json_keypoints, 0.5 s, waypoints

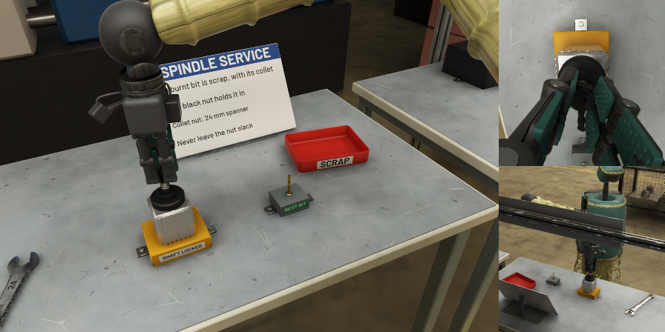R 704 -103 180, 0 0 -100, 75 -67 0, 20. Base. Camera 203 180 568, 58 -57 -58, -73 -68 -5
{"arm": {"points": [704.2, -102.8, 300.0, 689.4, -89.6, 180.0, 719.1, -116.1, 180.0]}, "base": [0.0, 0.0, 0.000]}

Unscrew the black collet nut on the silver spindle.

{"arm": {"points": [704.2, -102.2, 300.5, 683.5, -83.3, 180.5, 725.0, -120.8, 180.5]}, "base": [0.1, 0.0, 0.000]}
